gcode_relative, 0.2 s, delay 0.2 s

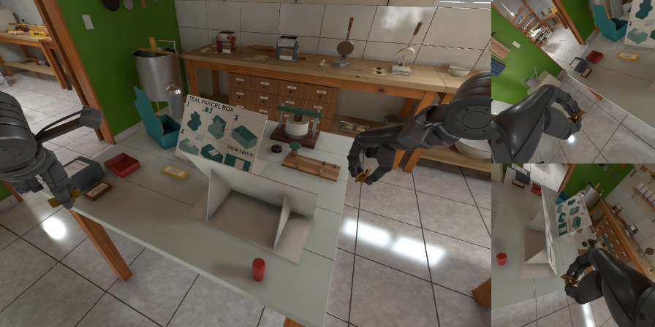R 420 -295 346, 0 0 -100, 93 37 0, 14, tips 14 30 124, 24 59 125, 5 60 124, -10 43 56, -22 42 51. L 415 306 344, -1 0 -100, -78 -62 0, 14, tips 13 -30 125, 24 -58 125, 6 -60 125, -10 -43 56, -22 -41 51. Base. Camera 79 -8 665, 78 -8 -62, -10 -99 0

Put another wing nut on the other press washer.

T1 G91 G1 X0.4 Y0.4 Z0.0 A0.0 B0.0 C0.0 S0.0
T2 G91 G1 X0.4 Y0.4 Z-0.2 A0.0 B0.0 C0.0 S0.0
T2 M100 (thumb) 0.1 -0.9 0.0
T2 M100 (index) -0.7 1.4 -0.3
M100 (base) -19.1 -58.5 1.9
